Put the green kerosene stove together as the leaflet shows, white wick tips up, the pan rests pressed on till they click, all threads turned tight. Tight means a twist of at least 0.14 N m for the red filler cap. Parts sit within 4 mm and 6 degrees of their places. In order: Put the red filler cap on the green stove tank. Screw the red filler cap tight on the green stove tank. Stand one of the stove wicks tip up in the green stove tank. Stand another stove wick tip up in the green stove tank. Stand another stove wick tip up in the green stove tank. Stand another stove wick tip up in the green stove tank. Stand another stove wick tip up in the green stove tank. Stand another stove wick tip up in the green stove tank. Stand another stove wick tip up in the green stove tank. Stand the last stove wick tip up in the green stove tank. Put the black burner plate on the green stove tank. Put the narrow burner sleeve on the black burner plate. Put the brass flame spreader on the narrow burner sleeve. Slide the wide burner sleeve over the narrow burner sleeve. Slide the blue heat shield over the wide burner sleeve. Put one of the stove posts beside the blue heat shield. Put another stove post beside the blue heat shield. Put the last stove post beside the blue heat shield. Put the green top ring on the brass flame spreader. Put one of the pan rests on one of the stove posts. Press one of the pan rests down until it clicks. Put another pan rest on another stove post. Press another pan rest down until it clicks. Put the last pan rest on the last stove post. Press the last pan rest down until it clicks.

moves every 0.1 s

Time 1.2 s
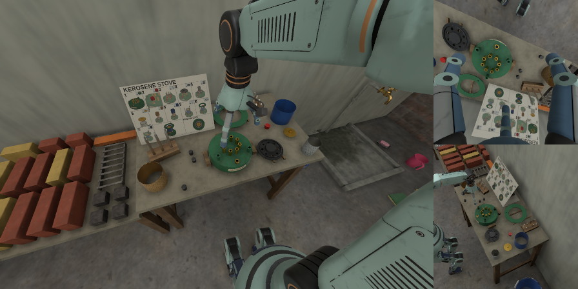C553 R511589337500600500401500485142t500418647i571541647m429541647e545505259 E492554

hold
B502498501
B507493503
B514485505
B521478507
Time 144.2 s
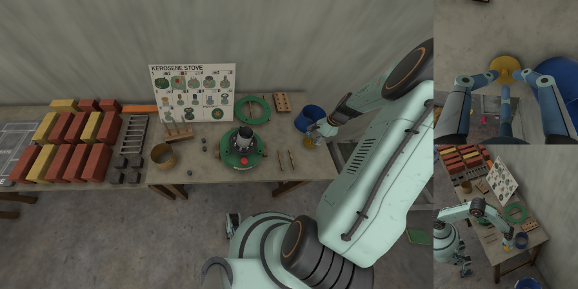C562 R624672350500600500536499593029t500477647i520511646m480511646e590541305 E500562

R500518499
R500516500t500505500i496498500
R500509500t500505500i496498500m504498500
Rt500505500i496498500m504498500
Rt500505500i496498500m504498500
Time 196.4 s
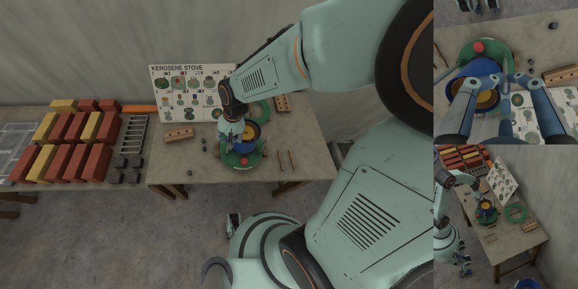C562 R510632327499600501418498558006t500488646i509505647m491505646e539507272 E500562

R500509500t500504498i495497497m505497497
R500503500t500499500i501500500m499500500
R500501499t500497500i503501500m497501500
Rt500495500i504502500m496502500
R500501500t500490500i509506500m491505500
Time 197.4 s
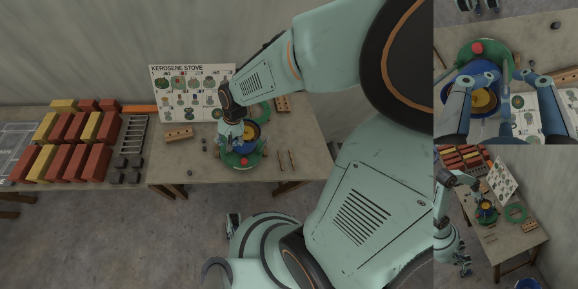C562 R510634327499600502418498558027t500479646i519511647m481511647e538508273 E500562

hold
R500493500
R500485500t500494500i505503500m495503500
R500474500t500482500i515509500m485509500
R502465502t500471500i525515500m475515500
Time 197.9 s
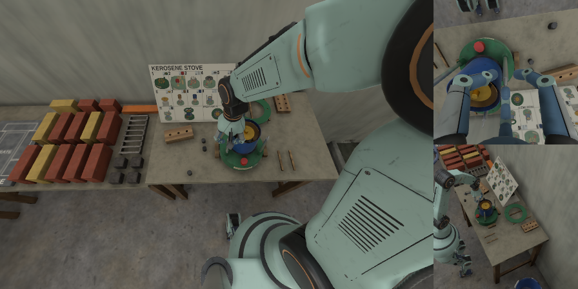C562 R510628327499600502418498558039t500472647i523513647m477513647e540506269 E500562

R509466513500501500500t500465500i531518500m469518500
R517473526500502500500t500472500i526515500m474515500
R524483537499502500500i516509499
R528493543499502499500
R529500545500502499500
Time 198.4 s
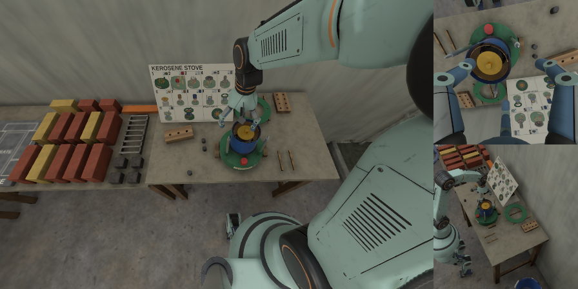C562 R520616342499600501420499560114t500434647i556532647m444532647e543506271 E500562

R528505544501503499500
R528509543
R528512543501502500500
R528515542501503500500
R528518542
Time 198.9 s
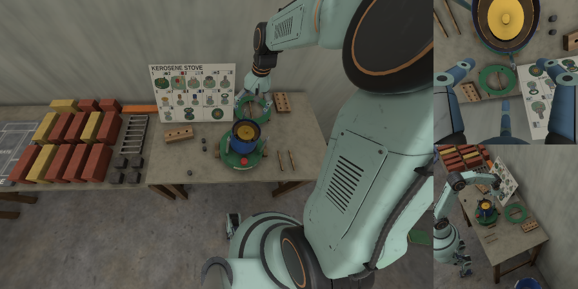C562 R535621365499600501423499564116t500434647i557533647m443533647e546515289 E500562

R526521541500502499500
R525524539500502499500
R524527537501503500500
R523530536
R521534533501502499500
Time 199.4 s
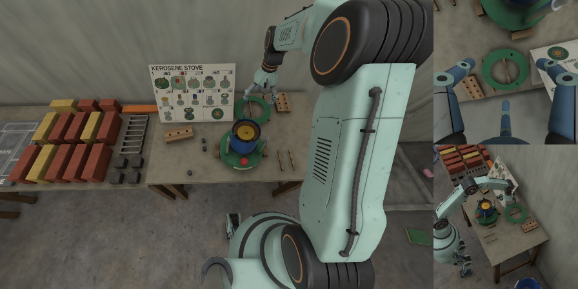C562 R549634386499600500425499566116t500434647i557533647m443533647e550532308 E500562

R520539531501502499500
R517542527501502500500
R514545522501503500500
R510546516
R506544511501502499500
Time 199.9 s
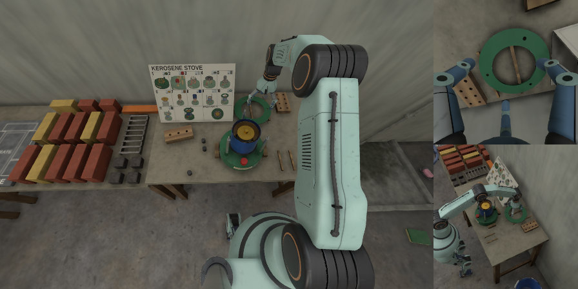C562 R558657399500600500428500570116t500434647i557533647m443533647e554553322 E500562

R503533505
R501520501500501500500
R500509500
R499503500
hold
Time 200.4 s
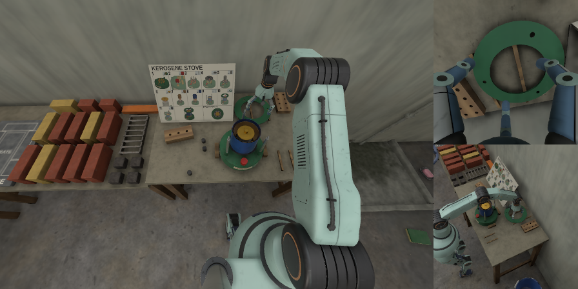C562 R559667400500600500429500571116t500434647i557533647m443533647e555560325 E500562

R500500500
R500501500
R500503500499500499500
R500507499497500497500
R500513499495500495500
